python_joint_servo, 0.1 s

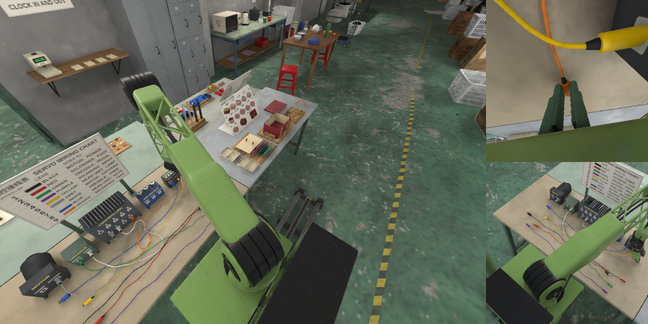R joints 14 71 112 62 -21 7, 739 -247 18, 4 -33 -94, 99 12 0, 12. Torso joints 924. Base. Camera -12 133 1062, 40 -52 -75, -79 -61 0
arm.servo_j([0.243, 1.234, 1.957, 1.086, -0.364, 0.130])
arm.gripper.move(0.012)
torso.move(0.924)
base.move(0.000, 0.000, 0.000)

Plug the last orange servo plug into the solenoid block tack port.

arm.servo_j([0.218, 1.190, 2.008, 1.027, -0.373, 0.116])
arm.gripper.move(0.000)
